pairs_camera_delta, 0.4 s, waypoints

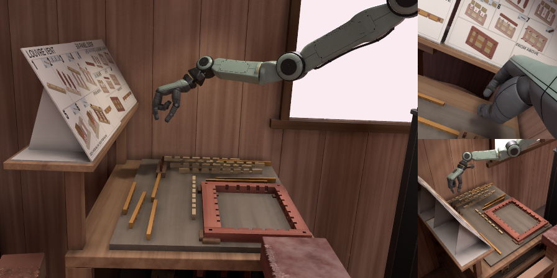R -179 -86 1582, -23 97 -1, -97 -23 -1, 9, tips 20 36 149, 21 76 150, 8 52 90, -14 48 80. Base. Camera 592, 5 -97 -26

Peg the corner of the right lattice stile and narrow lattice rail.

position x=-5 y=+89 z=+24 rotation rx=+0.0 ry=+0.1 rz=+0.0 grip=+1 thumb thumb_x=+0 thumb_y=+0 thumb_z=-1 index index_x=+0 index_y=-1 index_z=-1 middle middle_x=+0 middle_y=+0 middle_z=+0 ring ring_x=+0 ring_y=+0 ring_z=+0 | base forward=+0 left=+0 turn_left=+0.0
